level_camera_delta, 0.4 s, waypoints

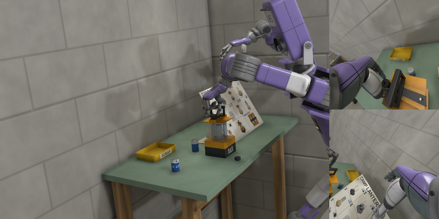R 323 253 1971, -34 94 1, -94 -34 2, 96, tips 15 -12 123, 21 106 124, 4 106 125, -13 107 122. L 168 441 1674, 0 100 1, 98 0 19, 18, tips 14 -24 124, 16 -70 125, 7 -43 72, -10 -40 63. Base. Camera 643, -2 23 97, 99 11 0

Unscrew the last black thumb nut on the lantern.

R500499498500500500500t500500500i500500500r500500500 L500502500500584500501t500500500i499499500m500500502r500500502 B500500500
